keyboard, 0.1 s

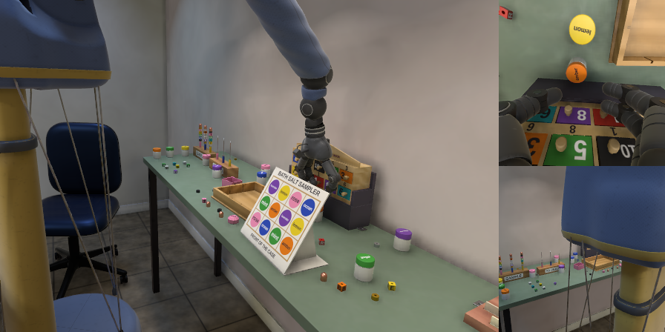R 236 339 1035, 18 98 10, -50 0 87, 60, tips 0 -42 167, 15 40 168, -15 41 168. Base. Camera 442, 1 26 97, 100 -4 0

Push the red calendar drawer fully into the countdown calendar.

> x1 middle 0 -1 0
